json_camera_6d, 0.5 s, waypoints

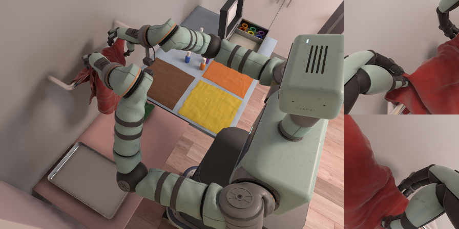R -176 -218 768, -48 28 83, -77 -58 -25, 44, tips 13 11 105, 18 67 106, 4 67 105. L -216 -123 667, -45 16 88, 61 78 17, 0, tips 15 -50 101, 18 -61 105, 3 -57 104. Base. Camera 969, 11 -50 -86
{"right": {"position": [-0.176, -0.218, 0.768], "rotation": [-0.412, 0.766, -0.494, -0.774, -0.580, -0.253], "gripper": 0.044, "thumb": [0.013, 0.011, 0.105], "index": [0.018, 0.067, 0.106], "middle": [0.004, 0.067, 0.105]}, "left": {"position": [-0.216, -0.123, 0.667], "rotation": [0.658, -0.610, 0.443, 0.606, 0.777, 0.170], "gripper": 0.000, "thumb": [0.015, -0.050, 0.101], "index": [0.018, -0.061, 0.105], "middle": [0.003, -0.057, 0.104]}, "base": [0.000, 0.000, 0.000]}

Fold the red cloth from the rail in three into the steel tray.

{"right": {"position": [-0.173, -0.211, 0.788], "rotation": [-0.412, 0.765, -0.495, -0.774, -0.580, -0.253], "gripper": 0.044, "thumb": [0.013, 0.011, 0.105], "index": [0.018, 0.067, 0.105], "middle": [0.004, 0.068, 0.106]}, "left": {"position": [-0.223, -0.127, 0.669], "rotation": [0.658, -0.610, 0.442, 0.614, 0.774, 0.154], "gripper": 0.000, "thumb": [0.017, -0.066, 0.091], "index": [0.017, -0.049, 0.102], "middle": [0.004, -0.052, 0.103]}, "base": [0.000, 0.000, 0.000]}
